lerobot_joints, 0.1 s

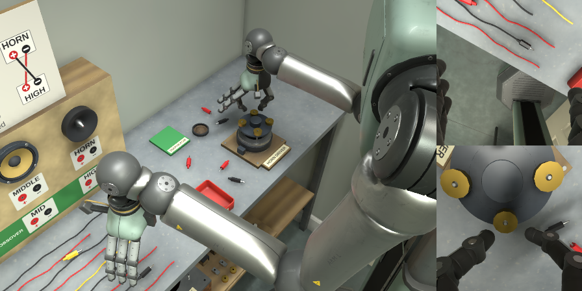R joints -9 1 23 108 20 -101 -61, 368 -409 109, 0 0 -100, 95 33 0, 32, tips 0 -25 145, 23 102 129, 0 25 147, -23 101 130. L joints 10 3 -10 103 11 -114 90, 502 195 200, 0 0 -100, 0 -100 0, 126, tips 0 76 145, 23 -74 147, 0 -74 147, -23 -74 147. Torso joints 922. Base. Camera 226 615 1001, 16 -67 -72, -97 -25 1
{"right_j1.pos": -8.6, "right_j2.pos": 0.5, "right_j3.pos": 22.6, "right_j4.pos": 107.9, "right_j5.pos": 20.1, "right_j6.pos": -100.5, "right_j7.pos": -61.0, "right_grip.pos": 26, "right_thumb_x.pos": 0.0, "right_thumb_y.pos": -25.3, "right_thumb_z.pos": 145.0, "right_index_x.pos": 23.0, "right_index_y.pos": 102.2, "right_index_z.pos": 129.1, "right_middle_x.pos": 0.0, "right_middle_y.pos": 24.9, "right_middle_z.pos": 147.1, "right_ring_x.pos": -23.0, "right_ring_y.pos": 101.2, "right_ring_z.pos": 130.5, "left_j1.pos": 10.3, "left_j2.pos": 2.5, "left_j3.pos": -10.2, "left_j4.pos": 103.5, "left_j5.pos": 10.8, "left_j6.pos": -113.6, "left_j7.pos": 89.8, "left_grip.pos": 100, "left_thumb_x.pos": 0.0, "left_thumb_y.pos": 75.7, "left_thumb_z.pos": 144.9, "left_index_x.pos": 23.0, "left_index_y.pos": -74.1, "left_index_z.pos": 146.5, "left_middle_x.pos": 0.0, "left_middle_y.pos": -74.1, "left_middle_z.pos": 146.5, "left_ring_x.pos": -23.0, "left_ring_y.pos": -74.1, "left_ring_z.pos": 146.5, "t1.pos": 922.4, "forward.pos": 0.0, "left.pos": 0.0, "turn_left.pos": 0.0}

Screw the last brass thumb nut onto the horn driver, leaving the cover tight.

{"right_j1.pos": -10.7, "right_j2.pos": 1.4, "right_j3.pos": 16.7, "right_j4.pos": 110.1, "right_j5.pos": 21.9, "right_j6.pos": -100.6, "right_j7.pos": -56.6, "right_grip.pos": 24, "right_thumb_x.pos": 0.0, "right_thumb_y.pos": -24.7, "right_thumb_z.pos": 145.1, "right_index_x.pos": 23.0, "right_index_y.pos": 102.2, "right_index_z.pos": 129.2, "right_middle_x.pos": 0.0, "right_middle_y.pos": 23.1, "right_middle_z.pos": 146.6, "right_ring_x.pos": -23.0, "right_ring_y.pos": 102.8, "right_ring_z.pos": 128.9, "left_j1.pos": 10.0, "left_j2.pos": 2.6, "left_j3.pos": -10.1, "left_j4.pos": 104.1, "left_j5.pos": 10.8, "left_j6.pos": -113.8, "left_j7.pos": 89.6, "left_grip.pos": 100, "left_thumb_x.pos": 0.0, "left_thumb_y.pos": 75.8, "left_thumb_z.pos": 144.9, "left_index_x.pos": 23.0, "left_index_y.pos": -74.1, "left_index_z.pos": 146.5, "left_middle_x.pos": 0.0, "left_middle_y.pos": -74.1, "left_middle_z.pos": 146.5, "left_ring_x.pos": -23.0, "left_ring_y.pos": -74.1, "left_ring_z.pos": 146.5, "t1.pos": 921.9, "forward.pos": 0.2, "left.pos": -0.8, "turn_left.pos": -0.1}
